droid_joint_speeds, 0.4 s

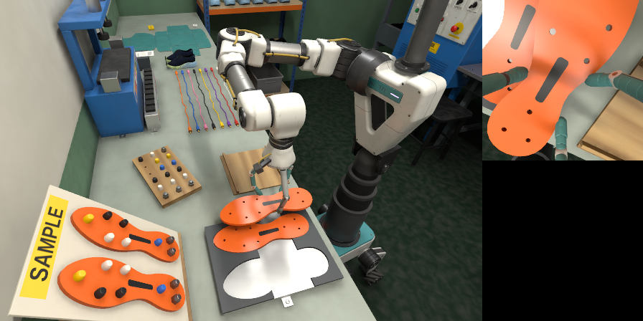R joints 105 23 -95 102 -82 87 -1, 453 31 912, 0 0 -100, -18 -98 0, 71, tips 0 -51 201, 31 19 200, -35 18 202. Torso joints 278. Base. Camera 777 452 1529, -34 -66 -67, -90 44 2

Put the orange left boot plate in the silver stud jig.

[-0.05, -0.56, 0.02, -0.69, 0.01, 0.03, -0.11, 0.68, 0.000, 0.000, 0.000, 0.000, 0.000, 0.000, 0.000, 0.000, 0.000, 0.000, 0.000, 0.000, 0.000]
